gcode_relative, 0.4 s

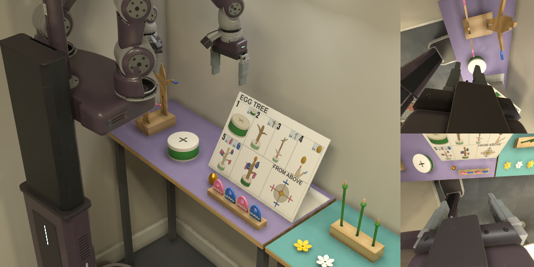R 303 -335 1265, 0 0 -100, 0 -100 0, 94. L 410 132 1084, -1 0 -100, 87 -50 -1, 32. Base. Camera -990 -1382 2130, 62 56 -54, 67 -74 0

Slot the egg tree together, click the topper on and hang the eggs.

T1 G91 G1 X-0.2 Y0.3 Z0.1
T2 G91 G1 X18.7 Y54.2 Z-52.6 A-0.3 B0.2 C17.8 S32.2
